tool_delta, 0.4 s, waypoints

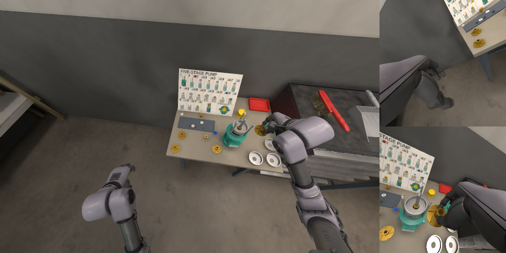R 342 510 275, -15 99 7, 42 0 91, 5, tips 14 32 124, 22 60 125, 5 45 63, -12 43 56, -28 40 50. L -285 659 82, -5 100 -2, 12 -1 -99, 59, tips 15 -10 125, 24 -84 126, 5 -84 125, -14 -85 122, -36 -84 109. Base. Camera 1574, 0 87 49, 100 0 0

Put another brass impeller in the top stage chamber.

R521522492502501487495t504520493i498481492m500500500r500500500l500500500 L499500500500500500501t500500500i500500500m500500500r500500500l500500500 B500500500
